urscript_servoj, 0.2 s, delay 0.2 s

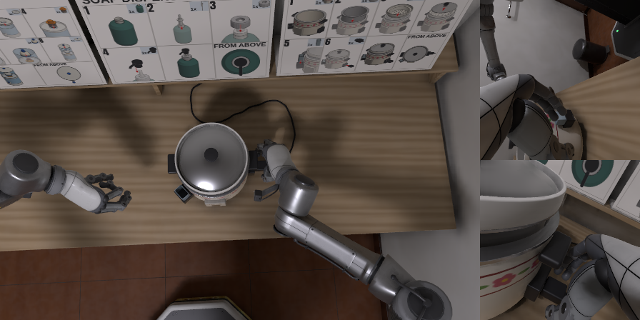R joints 50 62 -71 103 38 -43 75, 694 -255 858, 1 23 -97, 100 2 1, 48, tips 13 18 134, 25 83 135, 7 83 135, -11 44 70. L joints 96 55 -128 88 5 48 10, 635 124 963, 37 -46 -81, 77 63 -1, 44, tips 14 -21 134, 26 -81 136, 7 -81 135, -11 -44 71. Torso joints 734. Base. Camera 467 -174 2018, 21 -2 -98, -6 -100 0
servoj([0.8773, 1.0787, -1.2458, 1.8053, 0.6596, -0.7471, 1.3117]) # right
rq_move(137) # right
set_thumb([0.013, 0.018, 0.134]) # right
set_index([0.025, 0.083, 0.135]) # right
set_middle([0.007, 0.083, 0.135]) # right
set_ring([-0.011, 0.044, 0.070]) # right
servoj([1.6689, 0.9662, -2.2259, 1.5331, 0.0819, 0.8455, 0.1704]) # left
rq_move(148) # left
set_thumb([0.014, -0.021, 0.134]) # left
set_index([0.026, -0.081, 0.136]) # left
set_middle([0.007, -0.081, 0.135]) # left
set_ring([-0.011, -0.044, 0.071]) # left
set_torso([0.734])
set_base([0.000, 0.000, 0.0000])

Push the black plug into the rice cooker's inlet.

servoj([0.9228, 1.1714, -1.2338, 1.8509, 0.7741, -0.7420, 1.2496]) # right
rq_move(136) # right
set_thumb([0.014, 0.018, 0.134]) # right
set_index([0.026, 0.083, 0.135]) # right
set_ring([-0.011, 0.044, 0.071]) # right
set_index([0.026, -0.081, 0.135]) # left
set_middle([0.007, -0.082, 0.135]) # left
set_ring([-0.011, -0.044, 0.072]) # left
